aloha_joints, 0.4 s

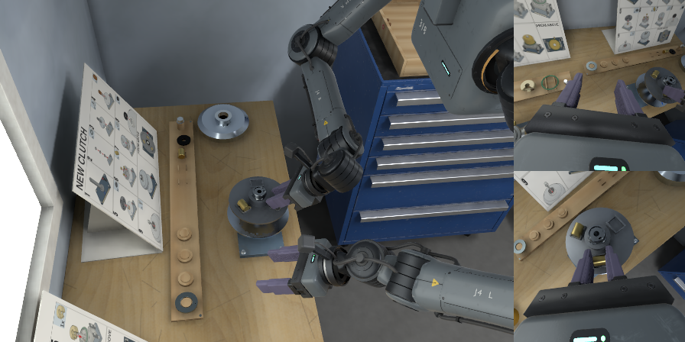R joints 43 4 -102 94 28 -109 -84, 378 44 128, 56 -32 -77, -49 -87 0, 25. L joints 58 84 -111 128 16 -23 -114, 424 287 214, 75 -33 -57, -41 -91 0, 60. Torso joints 649. Base. Camera 526 782 1073, -9 -65 -75, -99 10 3
[1.013, 1.474, -1.936, 2.241, 0.287, -0.404, -1.998, 0.64, 0.742, 0.076, -1.774, 1.643, 0.494, -1.903, -1.474, 0.27, 0.649, 0.000, 0.000, 0.000]

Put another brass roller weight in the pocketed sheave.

[1.013, 1.474, -1.936, 2.241, 0.287, -0.404, -1.998, 0.64, 0.734, 0.075, -1.777, 1.627, 0.492, -1.888, -1.469, 0.39, 0.649, 0.000, 0.000, 0.000]
